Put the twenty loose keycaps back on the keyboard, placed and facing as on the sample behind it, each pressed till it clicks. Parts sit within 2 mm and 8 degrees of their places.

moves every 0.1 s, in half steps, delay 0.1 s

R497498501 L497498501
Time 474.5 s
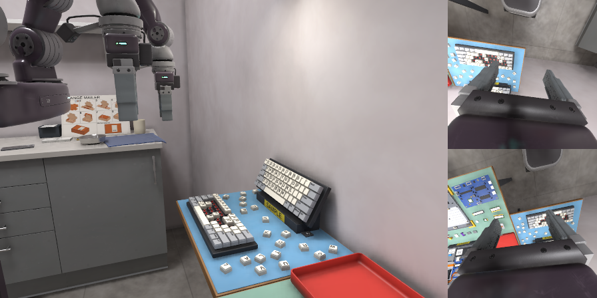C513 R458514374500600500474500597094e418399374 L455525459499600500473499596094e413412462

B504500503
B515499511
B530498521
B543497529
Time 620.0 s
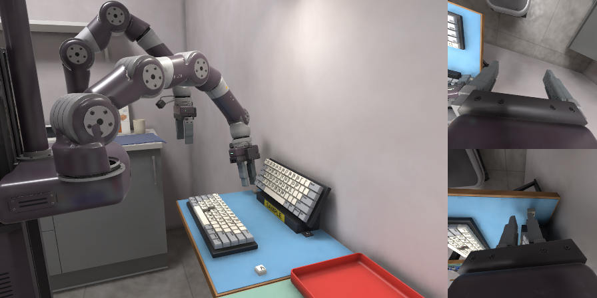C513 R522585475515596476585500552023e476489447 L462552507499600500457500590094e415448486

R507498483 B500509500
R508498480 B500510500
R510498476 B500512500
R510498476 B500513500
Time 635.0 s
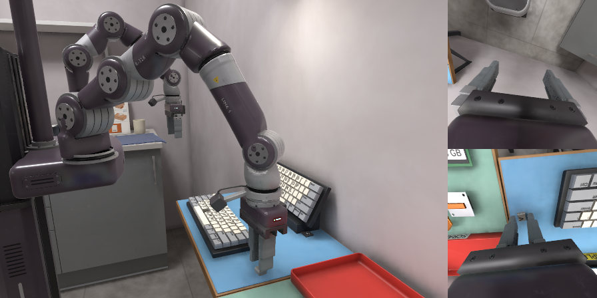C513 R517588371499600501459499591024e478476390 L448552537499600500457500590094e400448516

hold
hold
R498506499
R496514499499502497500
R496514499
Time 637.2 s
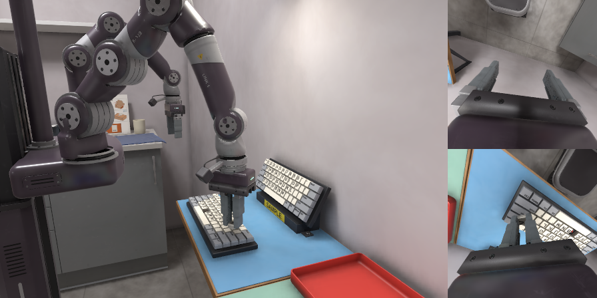C513 R503580398500600499410501545017e471461405 L448552537499600500457499590094e401448516

R440500608502422501500
R442500604502424501500
R450502588502436501500
R461506566502450501500
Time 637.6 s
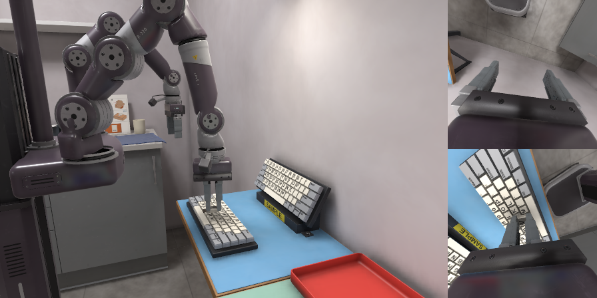C513 R491580420501600499400501491017e468456419 L448552537499600500457499590094e400448516

R475512542502468501500
R487514523502482501500
R494516510
R497516503
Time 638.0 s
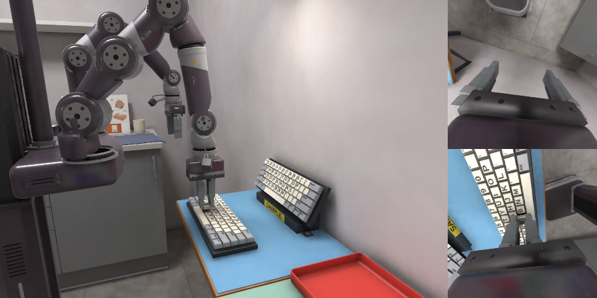C513 R487583428500600500405500470017e469457427 L448552537499600500457500590094e400448516

R497512501
R500506500
hold
hold
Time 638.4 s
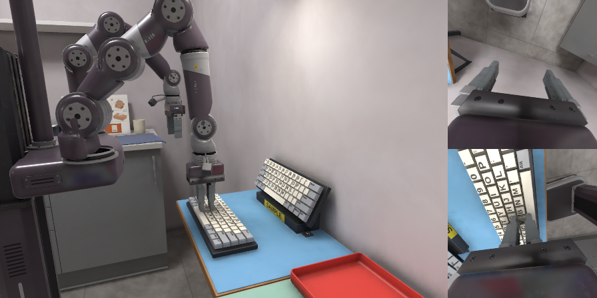C513 R487585428500600500405500470017e471459427 L448552537499600500457500590094e400448516

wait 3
R498500499
hold
hold
R498498499
hold
R498498499500500500510
R498498499500500500505
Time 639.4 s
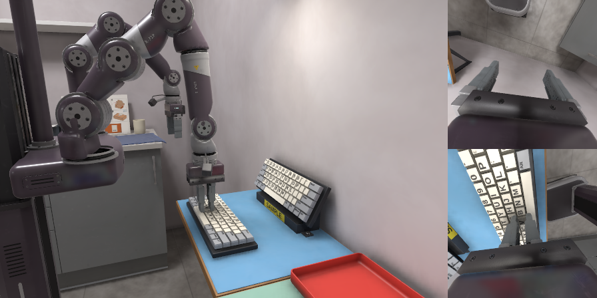C513 R487585428500600500405500470017e471460427 L448552537499600500457500590094e400448516

hold
hold
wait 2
R498492499
R498488499500500500486
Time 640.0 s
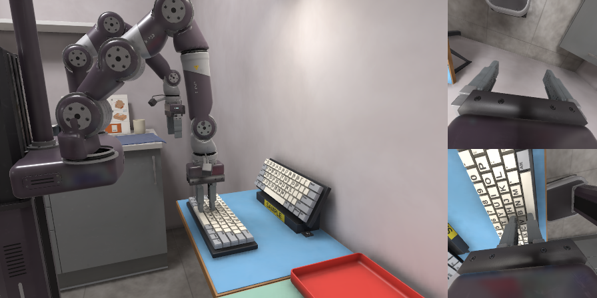C513 R487585428500600500405500470022e471459427 L448552537499600500457500590094e400448516

R498490499
hold
hold
R497500501
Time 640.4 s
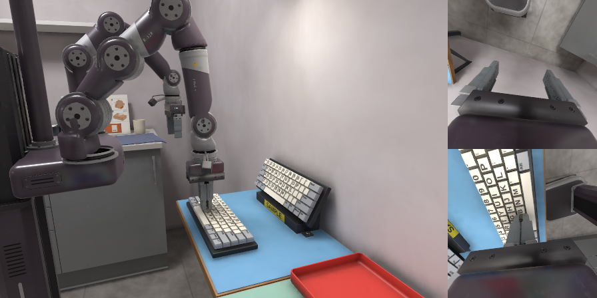C513 R487584428500600500405500470006e470458427 L448552537499600500457500590094e400448516

R497508501
R498516499
R500518500
R500518500
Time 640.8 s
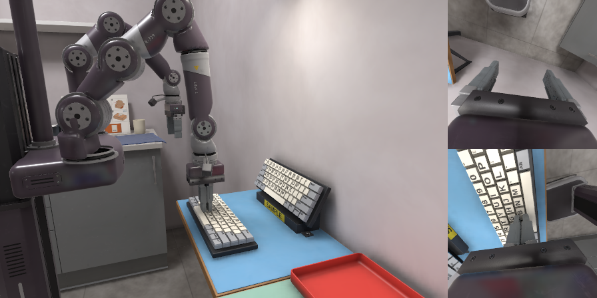C513 R487586428500600500405500470006e471460427 L448552537499600500457500590094e400448516

R500518500
hold
hold
R498498499
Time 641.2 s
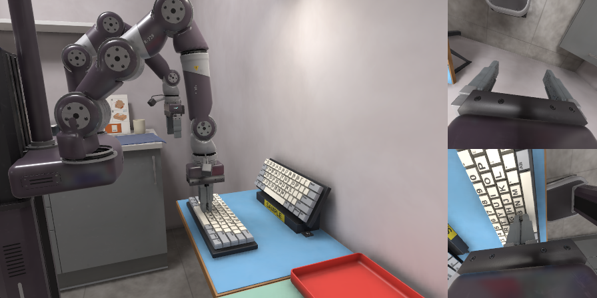C513 R487586428500600500405500470006e472460427 L447552537499600500457500590094e401448516

R498480499
R498464499
R494454500500500500540
R486444497500500500540
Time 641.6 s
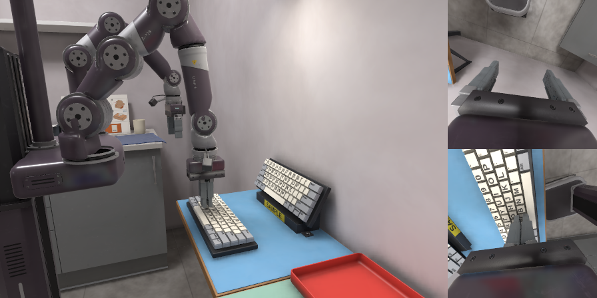C513 R487581428500600500405500470006e468457427 L448552537499600500457500590094e400448516

R481432494500500500540e431452490
R471422491500500500540
R460418486500500500540
R456428485500500500515
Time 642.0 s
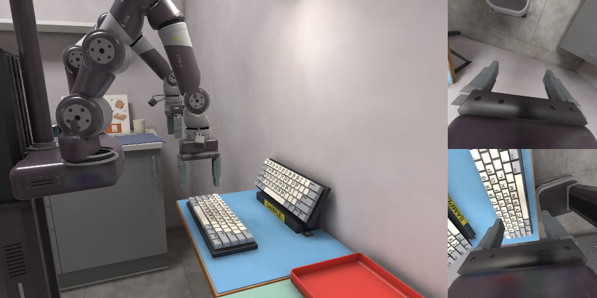C513 R483566427500600500405500470090e454447424 L448552537499600500457500590094e400449516

R462446487
R477470493
R491490496
hold
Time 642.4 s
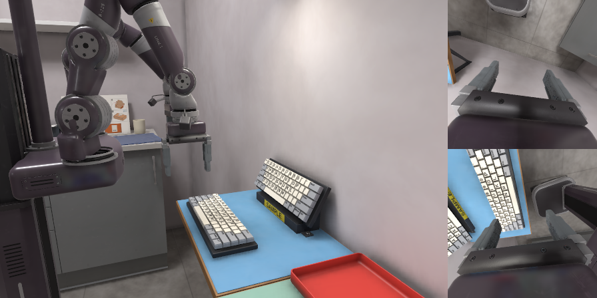C513 R476556425501600500405501470094e439440422 L447552537499600500457500590094e400449516

hold
hold
hold
hold
